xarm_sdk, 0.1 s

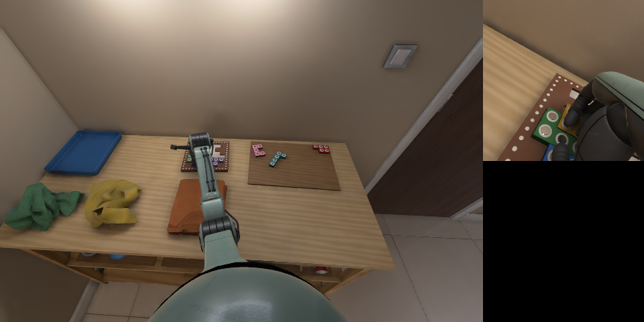R 758 281 24, -4 23 -97, 100 9 -2, 15, tips 22 33 129, 23 81 131, 8 52 90, -13 48 79. Base. Camera 108 6 765, 66 5 -75, 8 -100 0
arm.set_servo_cartesian([758.2, 281.3, 24.1, -178.7, -13.3, 95.1])
arm.set_gripper_position(108)
arm.move_thumb(22.0, 32.5, 128.5)
arm.move_index(22.9, 80.6, 130.6)
arm.move_middle(8.1, 52.0, 89.6)
arm.move_ring(-13.2, 48.3, 79.5)
base.move(0.0, 0.0, 0.0)

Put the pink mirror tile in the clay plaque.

arm.set_servo_cartesian([758.2, 281.4, 25.4, -178.7, -13.3, 95.1])
arm.set_gripper_position(131)
arm.move_thumb(22.0, 29.5, 128.5)
arm.move_index(22.4, 83.0, 130.6)
arm.move_middle(8.1, 52.3, 89.2)
arm.move_ring(-13.2, 48.3, 79.6)
